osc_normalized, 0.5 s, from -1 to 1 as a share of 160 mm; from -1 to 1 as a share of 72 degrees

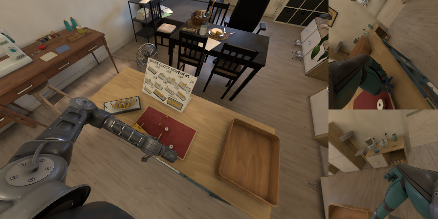R 254 -553 293, 78 25 -57, 9 -95 -29, 96, tips 15 -12 123, 21 106 124, 4 106 125, -13 107 122. L 331 72 43, 30 2 -95, -9 100 -1, 2, tips 15 -39 124, 24 -59 126, 6 -53 125, -10 -41 58. Base. Head 36 59. Camera 215 40 788, 42 31 -85, 59 -81 0

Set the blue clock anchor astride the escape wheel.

[0.000, 0.000, 0.000, 0.000, 0.000, 0.000, -1.00, 0.000, 0.000, 0.000, 0.000, 0.000, 0.000, 0.000, 0.000, 0.000, 0.000, 0.000, 0.000, 0.038, 0.082, 0.429, -0.003, 0.010, 0.126, 1.00, 0.000, 0.000, 0.000, 0.000, 0.000, 0.000, 0.000, 0.000, 0.000, 0.000, -0.006, -0.009, 0.000, 0.000, 0.000, 0.000, 0.000]
